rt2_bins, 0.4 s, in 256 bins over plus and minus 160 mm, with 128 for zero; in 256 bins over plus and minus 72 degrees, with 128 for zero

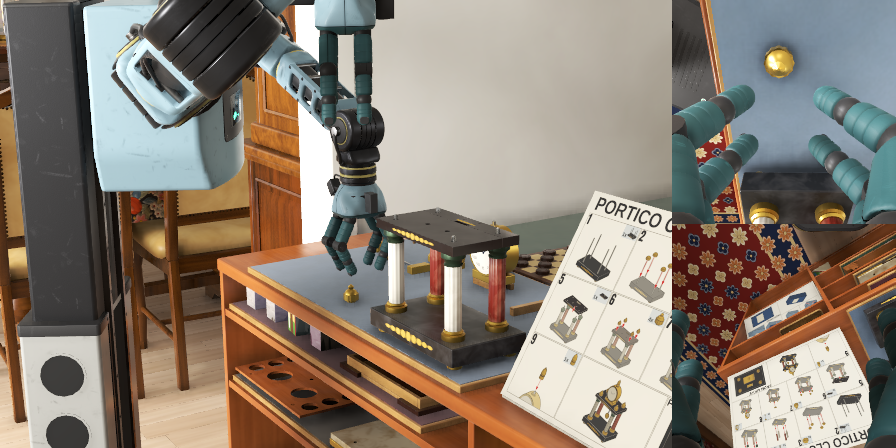R 268 -231 424, 0 0 -100, 0 100 0, 112, tips 19 -66 131, 19 66 131, -19 66 131, -19 -66 131. L 281 300 86, 0 -1 -100, 87 50 0, 35, tips 19 26 131, 19 -26 131, -19 -26 131, -19 25 131. Base. Camera 276 -1463 603, -2 97 -25, 100 1 -2

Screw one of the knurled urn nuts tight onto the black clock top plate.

0 128 128 128 128 128 128 0 128 128 128 128 128 128 128 128 128 128 128 128 126 130 116 128 128 128 171 128 128 128 128 128 128 128 128 128 128 128 128 128 128 128
